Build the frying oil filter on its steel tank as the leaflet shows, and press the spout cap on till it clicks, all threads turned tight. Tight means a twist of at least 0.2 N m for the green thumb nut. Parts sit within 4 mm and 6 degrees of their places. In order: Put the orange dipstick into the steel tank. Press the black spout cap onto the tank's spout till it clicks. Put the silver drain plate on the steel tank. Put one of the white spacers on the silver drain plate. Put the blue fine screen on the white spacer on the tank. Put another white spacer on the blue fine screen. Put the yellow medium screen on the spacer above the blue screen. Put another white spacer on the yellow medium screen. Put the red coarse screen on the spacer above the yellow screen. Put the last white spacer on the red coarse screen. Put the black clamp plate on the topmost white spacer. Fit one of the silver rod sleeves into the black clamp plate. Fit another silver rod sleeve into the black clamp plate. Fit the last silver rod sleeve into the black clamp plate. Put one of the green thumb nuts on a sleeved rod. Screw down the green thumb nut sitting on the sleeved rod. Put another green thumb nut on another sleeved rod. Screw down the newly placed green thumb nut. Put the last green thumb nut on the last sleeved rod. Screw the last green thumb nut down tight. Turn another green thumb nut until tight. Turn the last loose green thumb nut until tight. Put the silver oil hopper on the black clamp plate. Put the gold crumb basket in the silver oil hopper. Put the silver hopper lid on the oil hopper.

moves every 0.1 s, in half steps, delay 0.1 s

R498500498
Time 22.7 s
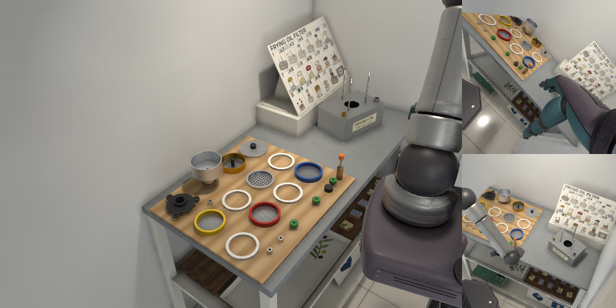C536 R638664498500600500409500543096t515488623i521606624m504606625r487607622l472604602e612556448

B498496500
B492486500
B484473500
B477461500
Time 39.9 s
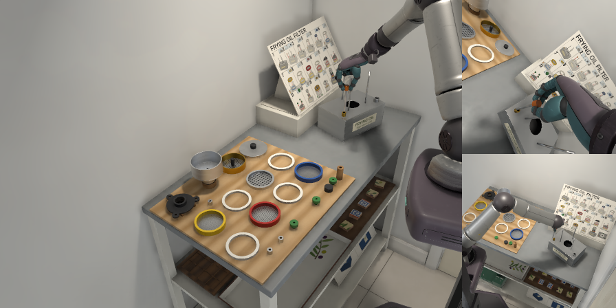C536 R593666577502599511411497545009t515535625i524559625m506560625r490543556l478541551e617565489

R504514500520500502500
R502528500
R502518500t501513496
hold
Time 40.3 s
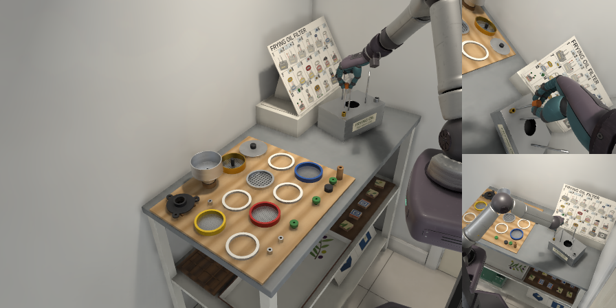C536 R594667577501598520411492544009t515535625i524559625m506560625r490543556l478541551e620564488

hold
hold
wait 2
R500500498500500496500
R500502498497502492500
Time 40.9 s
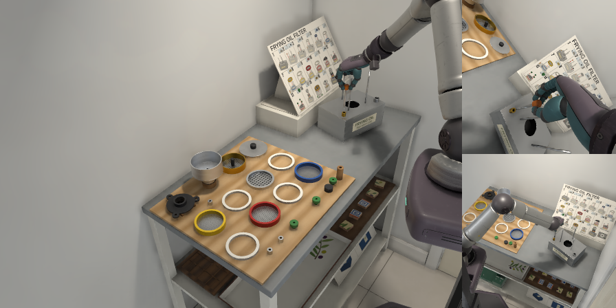C536 R594668578501598521411492544009t515535625i524559625m506560625r490543556l478541551e620564489

R500506498
R500512498
R502514498500500498500
R500514498
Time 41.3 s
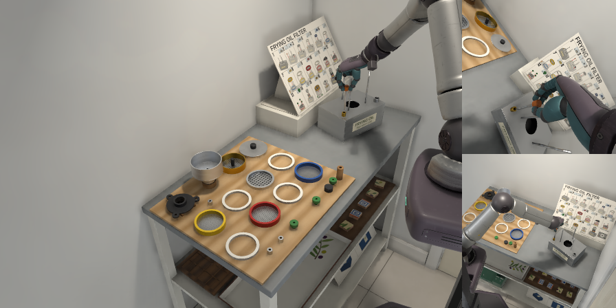C536 R594669578505598520411495545009t515535625i524559625m506560625r490543556l478541551e619565489

R502512498
R500508496
R502504496
R502504496
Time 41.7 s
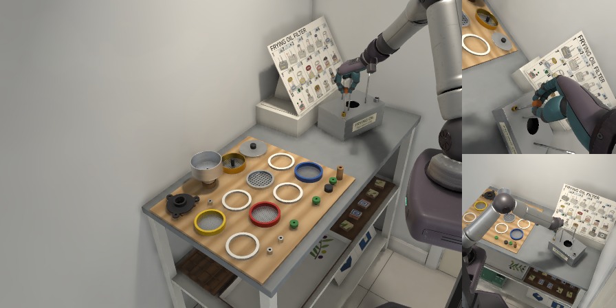C536 R594671578505598520411495545009t514535625i524559625m506560625r490543556l478541551e619566490

hold
hold
R502486496
R502472496
R502472498
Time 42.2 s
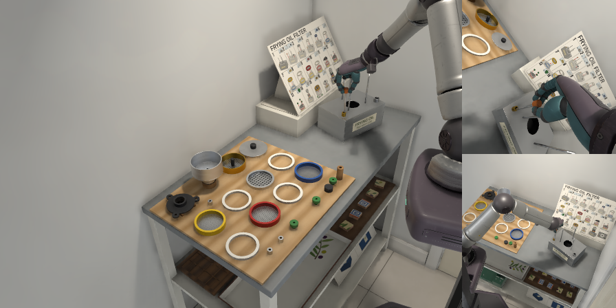C536 R594671578505598520411496545009t514535625i524559625m506560625r490543556l478541551e619566490

R500480498
hold
hold
hold
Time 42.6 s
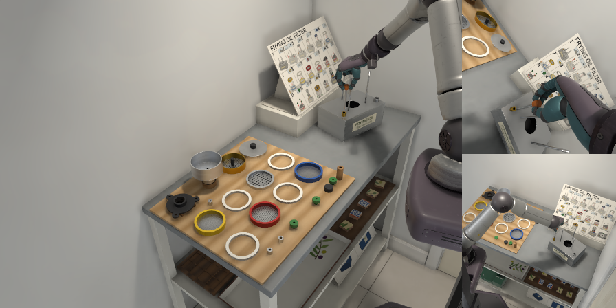C536 R594668578505598520411496545009t514535625i524559625m506560625r490543556l478541551e618564488

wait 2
R504500496496500506500
R506502498495500510500
R506508498
R504512498
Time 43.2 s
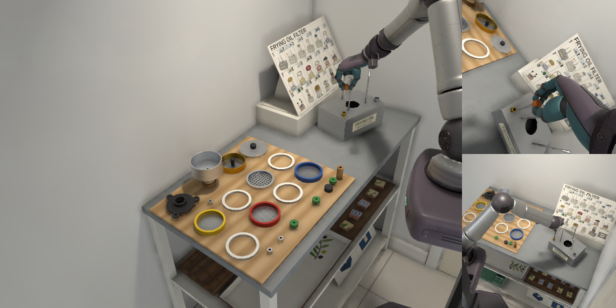C536 R594668578502598518411494545009t514535625i524559625m506560625r490543556l478541551e619565489

R500514496
R500514496
R500514496
R502510498
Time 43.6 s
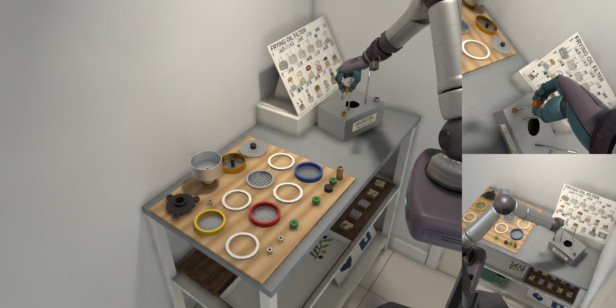C536 R594671578501599517411493545009t514535625i524559625m506560625r490543556l478541551e620566491

hold
hold
hold
R500522496e497512512
